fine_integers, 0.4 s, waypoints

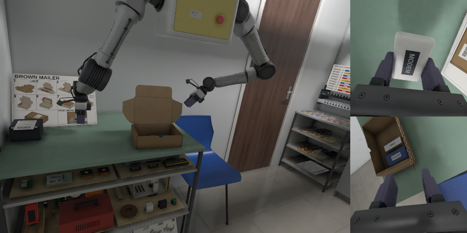R 194 -141 1021, 2 69 -72, 93 -28 -24, 46. L 291 443 899, 0 1 -100, 99 -10 0, 51. Base. Camera -872 464 1332, 85 -42 -31, -40 -91 13
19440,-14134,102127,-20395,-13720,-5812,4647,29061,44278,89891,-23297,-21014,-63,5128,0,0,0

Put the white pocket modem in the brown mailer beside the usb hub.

19424,-14145,102120,-20401,-13722,-5813,4699,22902,38258,94361,-25991,-17044,4,4132,0,6,-3
